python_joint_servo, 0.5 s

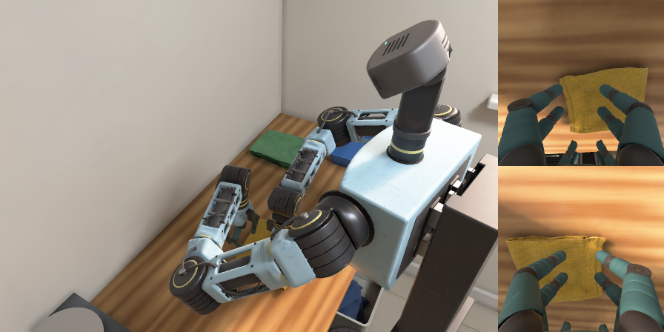R joints 72 -1 -102 102 70 -85 3, 273 88 97, 1 -3 -100, -23 97 -4, 40, tips 18 -28 131, 19 28 131, -19 28 131, -19 -28 131. L joints 48 38 -65 111 60 -97 163, 409 125 112, -1 -1 -100, 16 -99 1, 50, tips 19 34 131, 19 -33 131, -19 -34 131, -19 33 131. Torso joints 744. Base. Camera -160 620 987, 56 -53 -63, -71 -70 -4
right.servo_j([1.264, -0.024, -1.778, 1.786, 1.221, -1.487, 0.060])
right.gripper.move(0.040)
right.move_thumb(0.018, -0.028, 0.131)
right.move_index(0.019, 0.028, 0.131)
right.move_middle(-0.019, 0.028, 0.131)
right.move_ring(-0.019, -0.028, 0.131)
left.servo_j([0.840, 0.671, -1.132, 1.942, 1.039, -1.698, 2.841])
left.gripper.move(0.050)
left.move_thumb(0.019, 0.034, 0.131)
left.move_index(0.019, -0.033, 0.131)
left.move_middle(-0.019, -0.034, 0.131)
left.move_ring(-0.019, 0.033, 0.131)
torso.move(0.744)
base.move(0.000, 0.000, 0.000)

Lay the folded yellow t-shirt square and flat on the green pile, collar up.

right.servo_j([1.312, 0.183, -1.741, 1.970, 1.246, -1.482, 0.005])
right.gripper.move(0.041)
right.move_index(0.019, 0.029, 0.131)
right.move_middle(-0.019, 0.029, 0.131)
left.servo_j([0.877, 0.668, -1.148, 1.941, 1.060, -1.706, 2.863])
left.move_index(0.019, -0.034, 0.131)
